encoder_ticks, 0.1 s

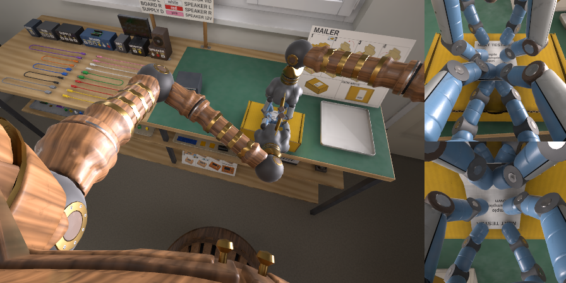R joints 30 85 -104 91 84 -77 20, 710 -95 856, -1 0 -100, 74 67 -1, 34, tips 0 -26 178, 27 1 178, 0 27 179, -28 0 179. L joints 13 70 -120 115 -2 -99 -112, 637 -93 862, 90 -5 -43, 26 -72 64, 4, tips 0 13 179, 12 2 177, 0 -11 179, -11 0 179. Torso joints 313. Base. Camera 102 17 1542, 50 14 -86, 26 -97 0
2391,3015,868,3087,3009,1176,2280,34,0,-26,178,27,1,178,0,27,179,-28,0,179,2192,2847,688,3354,2027,917,774,4,0,13,179,12,2,177,0,-11,179,-11,0,179,313,0,0,2048

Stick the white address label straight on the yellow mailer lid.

2393,3009,863,3087,3002,1184,2281,36,0,-28,179,28,1,179,0,27,179,-27,0,179,2192,2848,689,3356,2026,916,773,0,0,6,175,-3,1,168,0,6,169,4,0,170,313,0,0,2048
